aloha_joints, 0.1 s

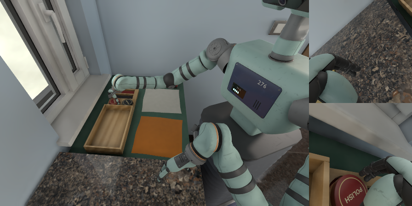R joints 35 31 1 70 29 -103 93, 563 -472 44, 0 0 -100, 44 -90 0, 77, tips 12 -5 104, 18 84 105, 4 84 106. L joints 39 31 -35 129 75 -140 111, 421 114 155, 0 0 -100, -100 0 0, 81, tips 13 10 103, 18 -89 104, 3 -90 105. Torso joints 312. Base. Camera 550 297 663, -24 -71 -66, -95 33 0
[0.679, 0.541, -0.615, 2.247, 1.311, -2.444, 1.937, 1.00, 0.013, 0.010, 0.103, 0.018, -0.089, 0.104, 0.003, -0.090, 0.105, 0.619, 0.543, 0.011, 1.215, 0.502, -1.789, 1.619, 0.95, 0.012, -0.005, 0.104, 0.018, 0.084, 0.105, 0.004, 0.084, 0.106, 0.312, 0.000, 0.000, 0.000]

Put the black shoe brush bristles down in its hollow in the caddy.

[0.679, 0.541, -0.615, 2.248, 1.311, -2.446, 1.939, 1.00, 0.013, 0.010, 0.103, 0.018, -0.089, 0.104, 0.003, -0.090, 0.105, 0.609, 0.533, 0.085, 1.318, 0.536, -1.938, 1.646, 0.95, 0.012, -0.005, 0.104, 0.018, 0.084, 0.105, 0.004, 0.084, 0.105, 0.312, 0.000, 0.000, 0.000]
